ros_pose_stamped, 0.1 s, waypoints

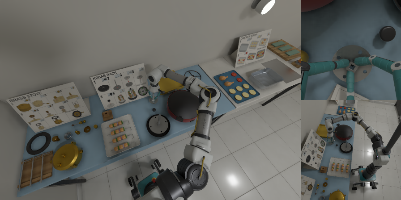R 615 -353 46, 0 -1 -100, 15 99 -1, 13, tips 0 -10 198, 12 7 199, -13 7 199. Base. Camera 140 -44 931, 46 -27 -85, -50 -86 0
pose: {position: {x: 0.6149, y: -0.3532, z: 0.0462}, orientation: {x: -0.077, y: -0.997, z: 0.004, w: 0.000}}
gripper: {position: 0.0131}
thumb: {thumb_x: 0.0000, thumb_y: -0.0097, thumb_z: 0.1981}
index: {index_x: 0.0125, index_y: 0.0067, index_z: 0.1986}
middle: {middle_x: -0.0134, middle_y: 0.0068, middle_z: 0.1986}
base: {forward: 0.0000, left: 0.0000, turn_left: 0.000}

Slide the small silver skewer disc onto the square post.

pose: {position: {x: 0.6151, y: -0.3531, z: 0.0480}, orientation: {x: -0.077, y: -0.997, z: 0.004, w: 0.000}}
gripper: {position: 0.0004}
thumb: {thumb_x: 0.0000, thumb_y: -0.0010, thumb_z: 0.1952}
index: {index_x: -0.0035, index_y: 0.0007, index_z: 0.1926}
middle: {middle_x: 0.0036, middle_y: 0.0008, middle_z: 0.1926}
